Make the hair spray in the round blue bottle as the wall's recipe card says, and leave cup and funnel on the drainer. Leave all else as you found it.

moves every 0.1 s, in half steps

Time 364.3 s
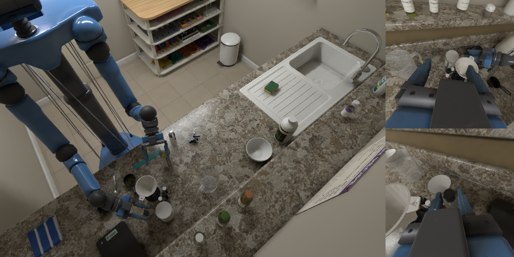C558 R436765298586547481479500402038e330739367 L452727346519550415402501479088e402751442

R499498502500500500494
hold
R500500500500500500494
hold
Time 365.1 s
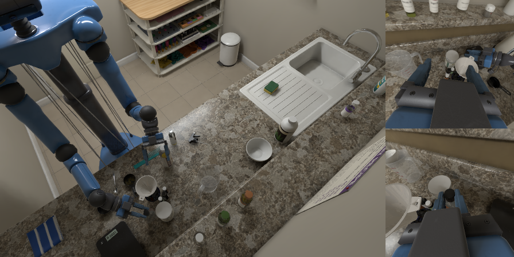C558 R436764298586547481479499402026e330739367 L452727346519550415402501479088e402751442

hold
hold
R500484500 L484504498496508502478
R500464500 L467510498493520502500
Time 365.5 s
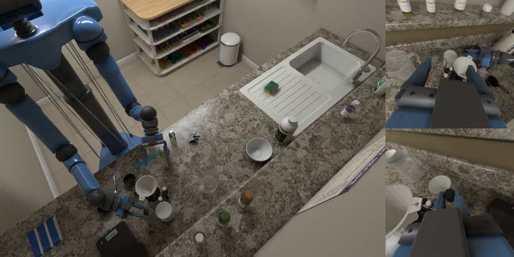C558 R436762298586547481479500402026e330739367 L449728346514548414401499483088e402751443

R500442500 L444516498488534503500
R499434502 L424518499482546504500
R500432500 L416520500481550506500
R498434499 L413520500481552506500
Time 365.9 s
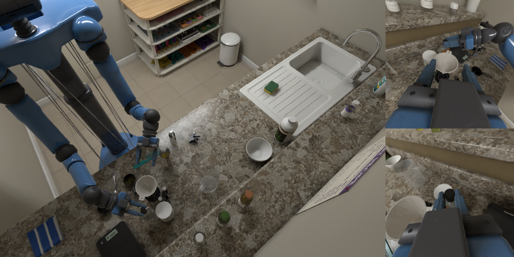C558 R436749298586547481479500402026e331738366 L433733346483537409402496517066e399755448

R485436494 L413522500481554506500
R467438488 L414524502481552506500
R441438479500496497500 L413524503481552506500
R422438475500494497500 L418520504482550504500
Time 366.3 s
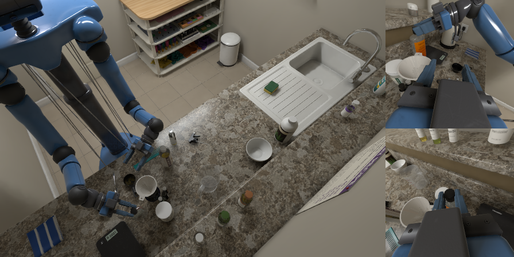C558 R426735294587547482480500402026e329737363 L414738346447523419416497554066e397756450

R414442481500494500500 L436514505485540504500
R415450494500494500500 L456508505490526503500
R419462515500494500500 L479504505496514502500
R424470536500492500500
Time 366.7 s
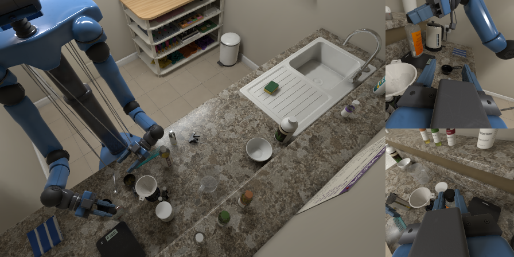C558 R408725295587547486484499401026e321739360 L407740346433517428426500568066e397755448

R426482557500492500500 L500500503
R427492573501492498500
R434496583501490498500
R446498587500490500500
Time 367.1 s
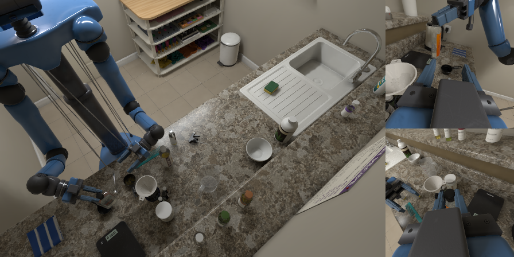C558 R394724308588547490489500401026e313748367 L407740347433517428427500568066e397755448

R473500587500490500500
R502500588500492500500
R531500593500492500500
R550500591501492498500
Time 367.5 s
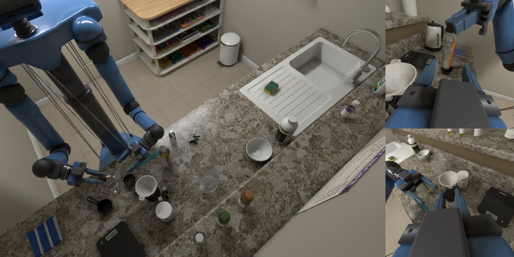C558 R395724330588547496495499400026e311753377 L407740347433517428426500568066e397755448

R545498570501494498500
R528498546
R512498521500498500500
R502498507
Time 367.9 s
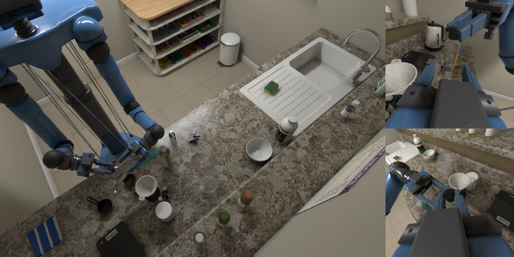C558 R400724338588547498497500400026e313754382 L407740347433517428426500568066e397755448

hold
hold
hold
L494500495
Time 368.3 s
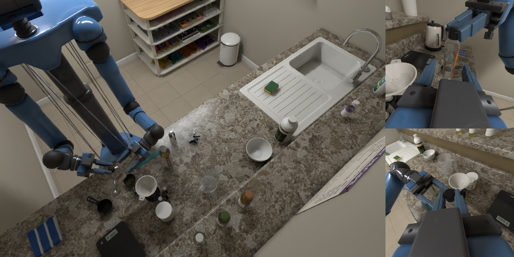C558 R400724338588547498498500400026e313754381 L407740347433517428426500568066e397755448

L487502488
L475506477
L468508466
L465508464
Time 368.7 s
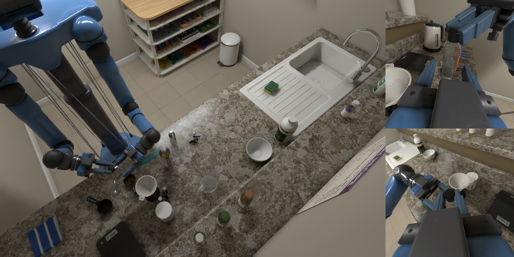C558 R400724338588547498498500400026e313754381 L401741341433517428427500568066e396755446

L466508465
L473506473
L481504481
L488502489
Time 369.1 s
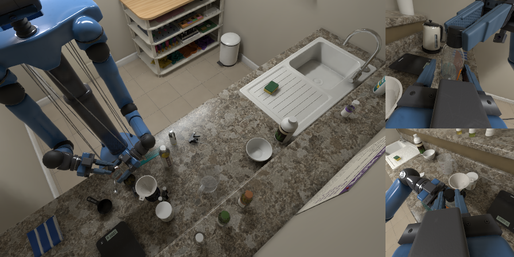C558 R400724338588547498498500400026e313754381 L395743335433517428427500568066e394754443

L492502494
L497500498
hold
hold
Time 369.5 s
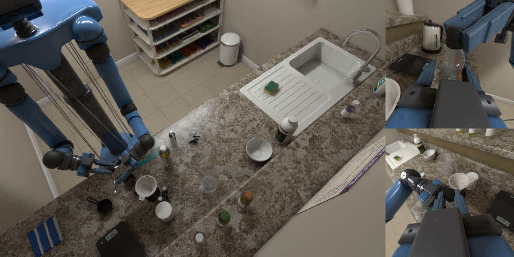C558 R400724338588547498498500400026e313754381 L395743334433517428426500568066e394754443

L502500501500500500494
hold
hold
L499498502500500500494
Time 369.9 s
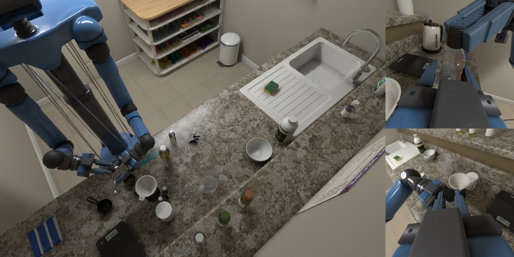C558 R400724338588547498498500400026e313754381 L395743334433517428426500568057e394754443

L499498502500500500494
L499500502500500500494
L500500500500500500494
L500498500500500500494
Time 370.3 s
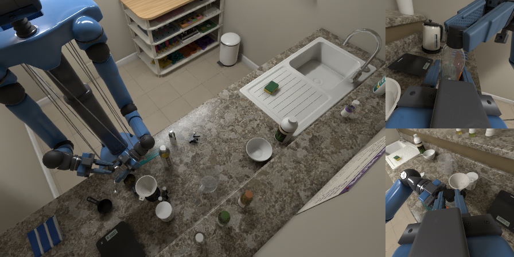C558 R400724338588547498498500400026e313754381 L395743334433517428426500568045e394754443

L500498500500500500494
L499500502500500500494
hold
hold
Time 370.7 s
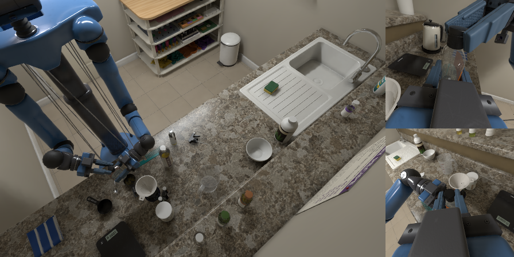C558 R400724338588547498498500400026e313754382 L395743334433517428426499568042e394754443

L499498502501500498494
hold
hold
L497500500
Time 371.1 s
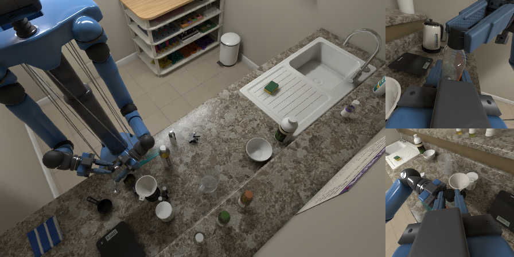C558 R400724339588547498498500400026e313754382 L395743334433518428426498567042e394754443

hold
R500500500500500500524
hold
hold
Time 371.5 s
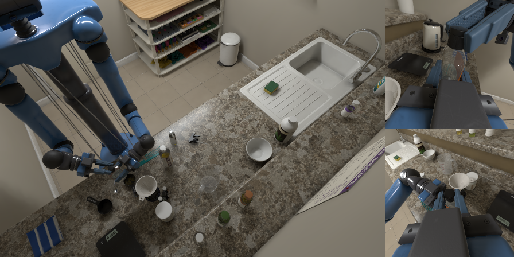C558 R400724338588547498497500400026e313754382 L395743334433518428426498567042e394754443

hold
hold
hold
hold
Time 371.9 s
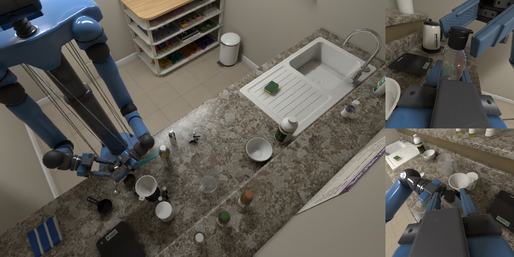C558 R400724338588547498498500400050e313754382 L395743334433518428426499568041e394754443

hold
hold
hold
R500498500
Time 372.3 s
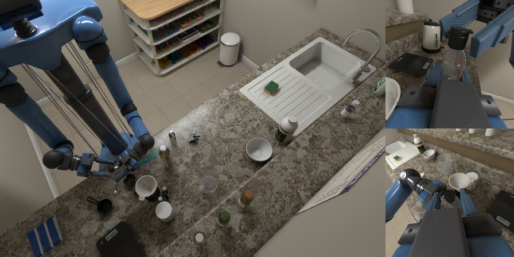C558 R400724338588547498498500400050e313754382 L395743334433518428426499568041e394754443

R497496500
R484492501
R473486503500500500490 L502494501498500499500
R480484500 L510480500498496496500
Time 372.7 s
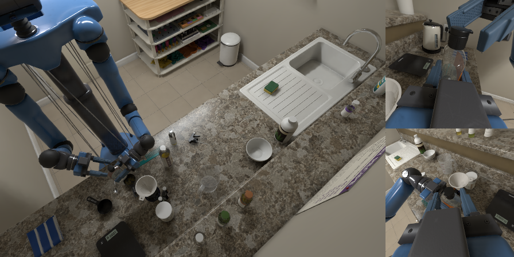C558 R397722338588547498498500400050e312754381 L395742334434518427426500567041e394754443

R491486498500500503500 L521464498497492490500
R497488498502500504500 L541440495496484482500
R502490497504500505500 L559426491495480476500
R530492493506500509500 L577436490496478475500
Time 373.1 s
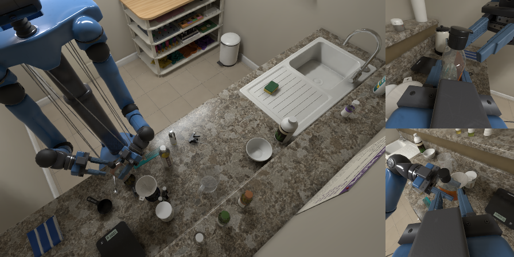C558 R397719338587550499497502400040e314753378 L406729333446525419419513558041e397752440

R558498488507500515500 L593458489496478475500
R573500489507500515500 L607482487495478474500
R573502489507502515500 L617496487495476474500
R571502488507502515500 L619500486495476476500
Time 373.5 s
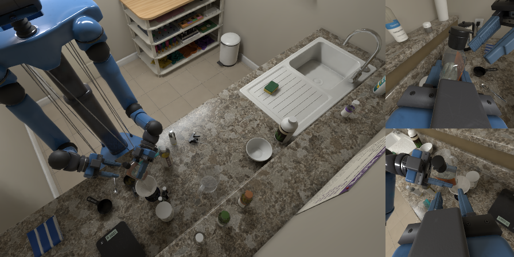C558 R413720335580560501497507400040e326745372 L430726330466530411415531543041e405748437

R571500488508500516500 L616502488496478475500
R568498488508500516500 L608512488495478474500
R571498488507502515500 L600528489495476474500
R586500484509502519500 L584554490495476474500
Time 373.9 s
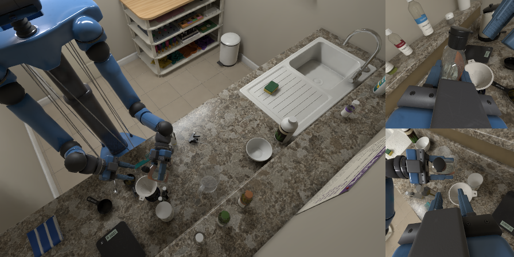C558 R429720332572569505495513401040e339734368 L453730327488531406417549527041e411744436

R597500482509502522500 L569572494495476474500
R579500487507502518500 L550568497495480479500
R550500492504500511500 L528548499498488486500
R520498497 L510524500500494493500
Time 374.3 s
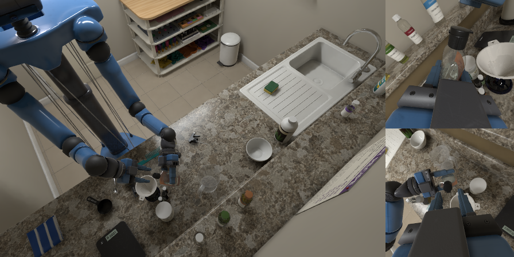C558 R445720329563577509493517402040e351717364 L463743326503530405422561516041e409747439

R501496498
L494498501
R497498500
hold
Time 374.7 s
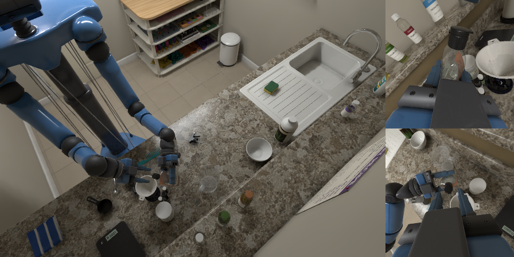C558 R444720329564576509493517402040e352717364 L462743326504530405422561516041e408747439

L502500501498500499500
hold
R500498503
hold
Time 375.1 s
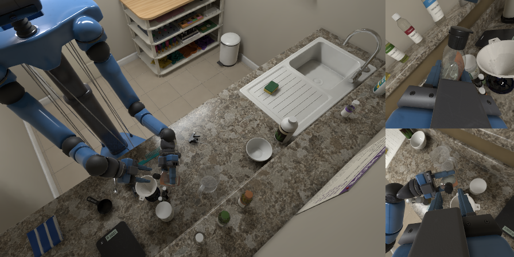C558 R445720329564576509493517402040e352717364 L463744326504529404422561515041e408747439

L497496500
hold
hold
R508506503497500500500
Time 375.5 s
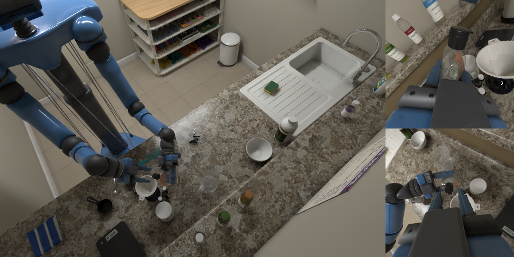C558 R445720329564576508493517402040e352717364 L463744326504529404422561515041e408747439

R516514505496498499500
R519520504496498499500
R519520504497498500500
R514516505
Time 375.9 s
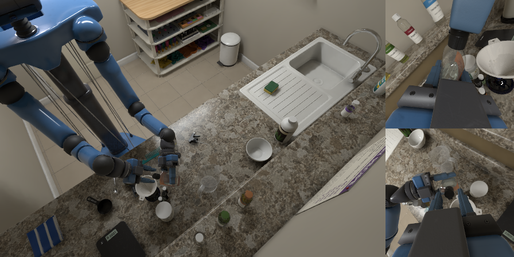C558 R449725330564577508495514401040e353717366 L463744326504529404422561515041e408747439

R508508503
R503504502
hold
hold
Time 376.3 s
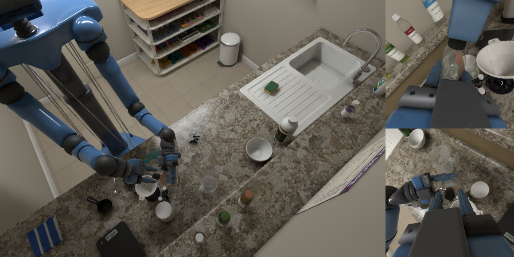C558 R450726330564577508495514401040e354716366 L463744326504529404422561515041e408747439

hold
hold
hold
R496498499
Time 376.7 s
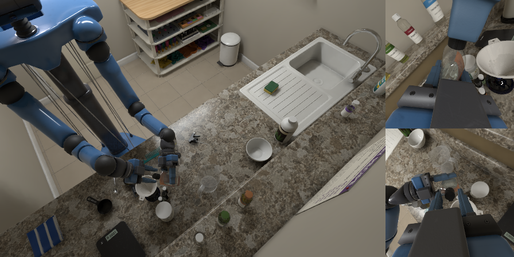C558 R450726330564577507495514401040e353716366 L463744326504529404422561515041e408747439

hold
R497498500
hold
hold
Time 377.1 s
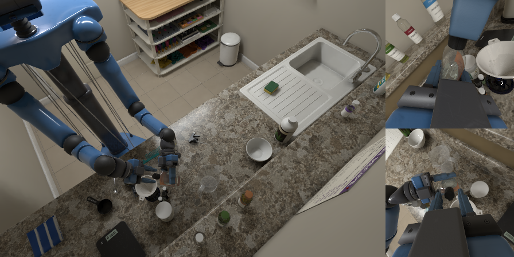C558 R450725330564577507495514401040e353717366 L463744326504529404422561515041e408747439

R499498502500500500494
hold
hold
hold
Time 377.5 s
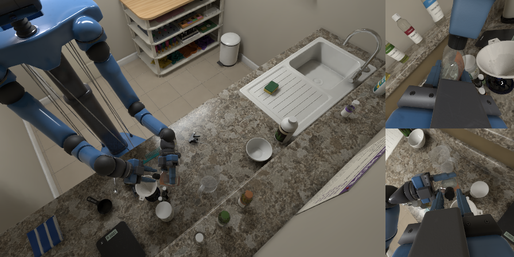C558 R450725330564577507495514401034e353717366 L463744326504529404422561515041e408747439

R500500500500500500494
hold
R499498502498500499494
hold
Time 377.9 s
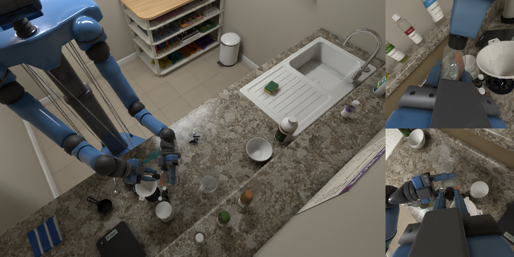C558 R450725330564576507495514401024e353717366 L463744326504529404423561515041e408747439

R497498500500500500494
hold
R498498499500500500494
R500498500
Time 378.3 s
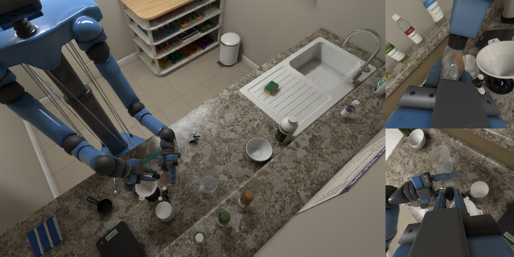C558 R450726330564577507495514401024e353717366 L463744326504529404422561515041e408747439

hold
hold
R499494502
R499490502
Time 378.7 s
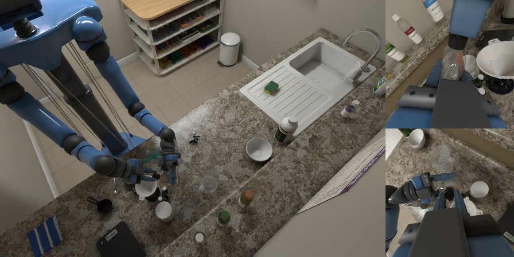C558 R450725330564577507495514401024e353717366 L463743326504529404422561515041e408747439

R499486502
R500484500
R501482498
R501482498
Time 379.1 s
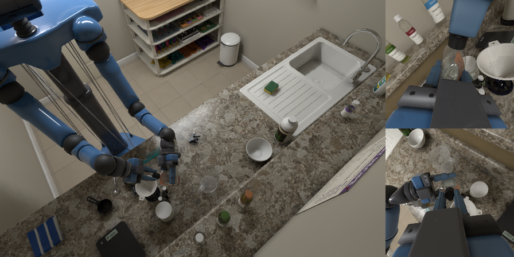C558 R450724330563577507495514401024e354715366 L463742326504529404422560515041e408747439

L499508502502500497500
hold
L498512503
hold
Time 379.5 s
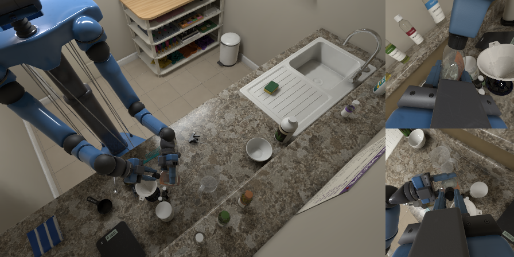C558 R450723330563577507495514401024e354715366 L463742326504529404421560515041e408747439

R500490500500500497509
R501488498
R501484498
R504480498
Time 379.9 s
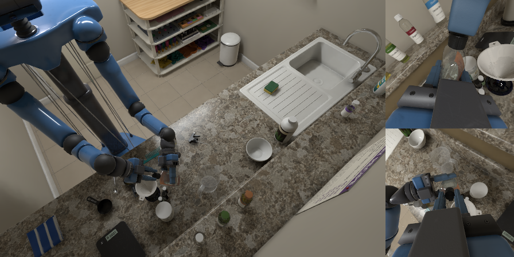C558 R450723330563577507495514401025e355714366 L463742326504529404421560515041e409747439

R507478498500502497509
R510494500502500501500
R512500501502500501497
R513504502
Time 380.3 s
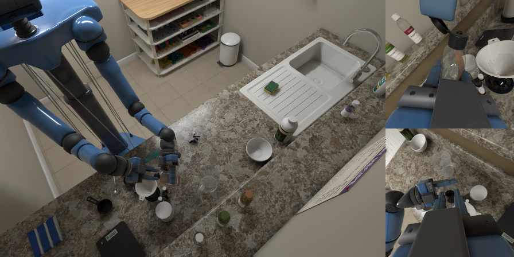C558 R453720330564576507495514401023e356711365 L463744326504530405423561516041e408747439

R512504501
R504504501500500500497
hold
R499498502500500500497 L499498502500500500500
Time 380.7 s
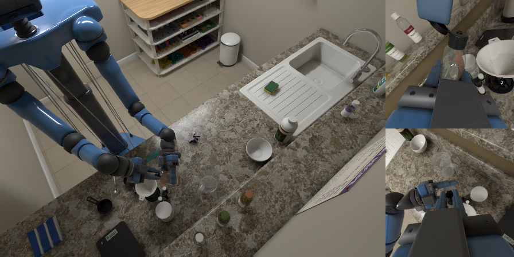C558 R455720329564576507495514401015e357710365 L463744326504530405422561516041e408747439

hold
R499500502500500500497
hold
R499500502500500500526
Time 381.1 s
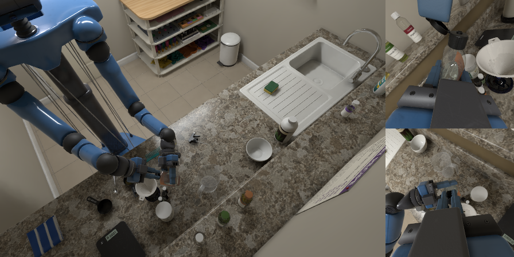C558 R455720330564576507495514401012e357710365 L463744326504530405422561516041e408747439

hold
hold
hold
hold
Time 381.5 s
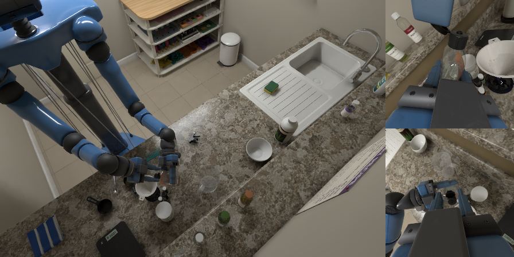C558 R455720330564576507495514401038e357710365 L463744326504530405422561516041e408747439

hold
hold
hold
R491488498
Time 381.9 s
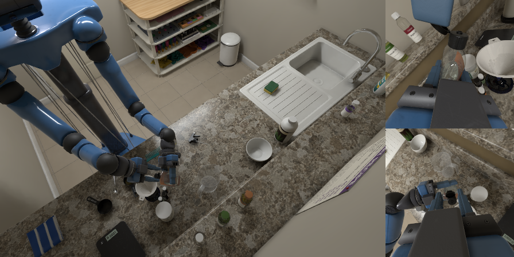C558 R454720330564576507495514401038e357710365 L463744326504530405422561516041e408747439

R481478499
R468466496
R454464496499502502462 L497494500
R437494498498508503500 L492482504507494500500
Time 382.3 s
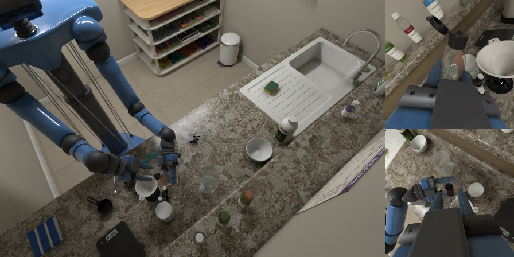C558 R448714329564577506494513401038e355711364 L463744326504530405422561516041e408747439

R424532499496516505500 L486466509514486501500
R417556498496520505500 L474446518524476501500
R416562500496520505500 L463432527532468501500
R418568499495520506500 L448440536527464497500
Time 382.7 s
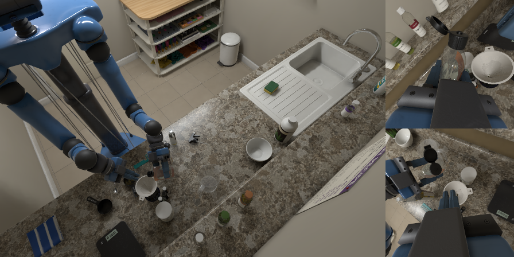C558 R429725328561579494478510403000e345728368 L457732331523548415419558511041e405747436

R424572499497518508500 L436458543517466490500
R431578499498516506500 L424480549510470483500
R438582499496516505500 L418494554505474479500
R444588501496514505500 L419506552502476477500
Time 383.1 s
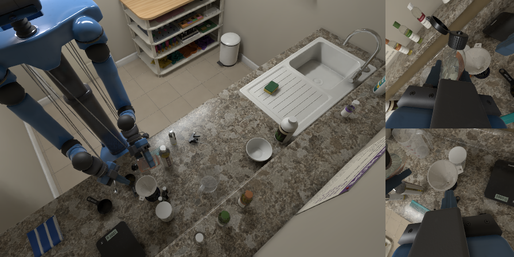C558 R414743328557581485466506406000e333743375 L440728342547548426426567497041e391753438

R449590502496512505500 L424514549499478477500
R451592499496512505500 L433530540498482479500
R453592500498512503500 L443546533497488480500
R453592500498512503500 L458564524496492485500
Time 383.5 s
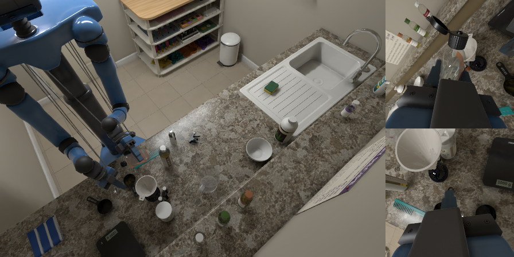C558 R403763328553582478457503410000e320753384 L426736350562539432438577487041e379759452

R453592500498512503500 L469578519495496486500
R454592498498512503500 L476590512492500487500
R456586500498510503500 L481598509492504487500
R464564501498508503500 L485600507491504488500
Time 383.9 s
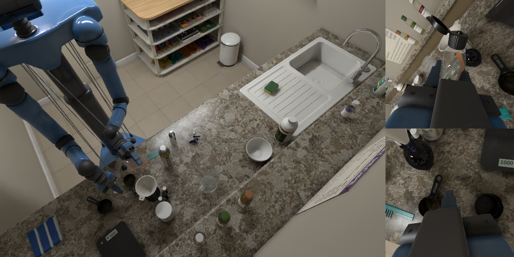C558 R393783327549583473450501413000e309758393 L422756353565528430446582483041e375762468

R477542501499506502500 L485602507493504490500
R490520500 L487602508493504490500
L487596508493504490500
R500500500 L488574506494504491500
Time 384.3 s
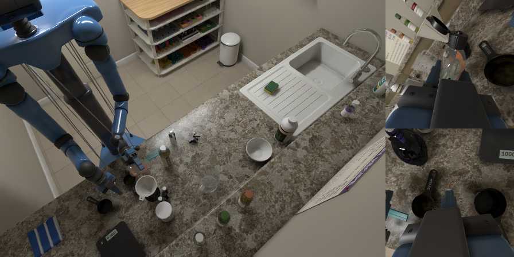C558 R391787327548583471448500414000e306760395 L419778354565519427452585479041e374763476

L492548504
L496522502498502499500
hold
hold
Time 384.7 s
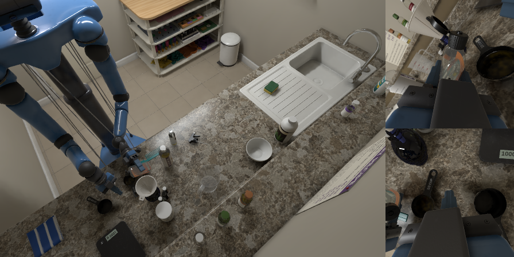C558 R391787327548583471448500414000e306760395 L418782354564517425453586479041e373763477

hold
hold
hold
hold
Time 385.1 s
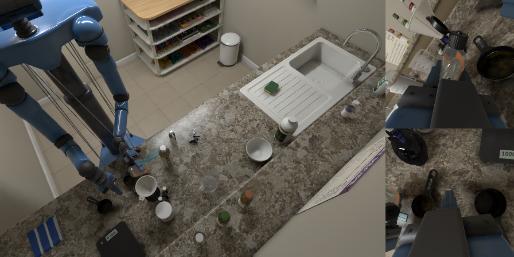C558 R391787327548583472448500414000e306760395 L418782354564517425453586479041e373763477

hold
hold
L503498502506500492508
L508498503515502483500
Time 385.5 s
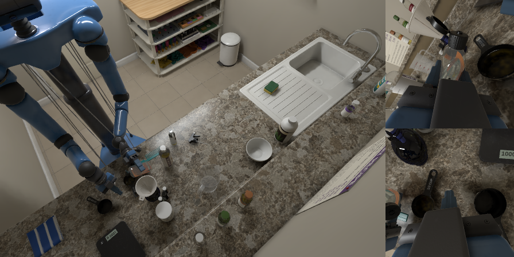C558 R391787327548583471448500414000e306760395 L419782354565517426456588482041e373763477

L510500503526506472500
L512500504532508464500
L512500504535508459500
L509498502536510457500
